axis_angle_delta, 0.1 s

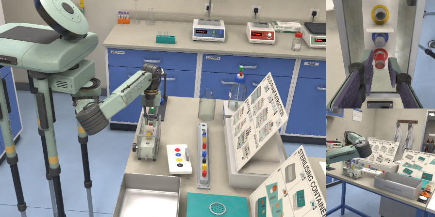R 519 46 121, 0 0 -100, -98 -21 0, 24. Base. Camera 992 -1361 1026, -25 84 -49, 95 30 3

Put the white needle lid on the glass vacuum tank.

position: 0.0 0.0 0.9
base: 0.0 0.0 0.0
